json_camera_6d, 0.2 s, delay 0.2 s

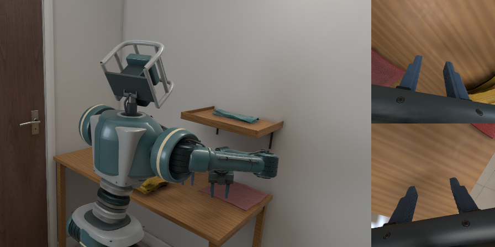R 157 332 1430, -4 95 32, 100 5 -4, 55. L 9 294 1537, -2 95 33, -100 -3 5, 36. Base. Camera 754, 8 -97 -24
{"right": {"position": [0.157, 0.332, 1.430], "rotation": [0.054, -0.319, 0.946, 0.998, 0.051, -0.040], "gripper": 0.055}, "left": {"position": [0.009, 0.294, 1.537], "rotation": [-0.057, 0.324, -0.944, -0.998, -0.034, 0.049], "gripper": 0.036}, "base": [0.000, 0.000, 0.000]}

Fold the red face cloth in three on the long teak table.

{"right": {"position": [0.175, 0.348, 1.462], "rotation": [0.269, -0.271, 0.924, 0.962, 0.129, -0.242], "gripper": 0.055}, "left": {"position": [0.032, 0.311, 1.565], "rotation": [-0.275, 0.280, -0.920, -0.961, -0.121, 0.250], "gripper": 0.036}, "base": [0.000, 0.000, 0.000]}
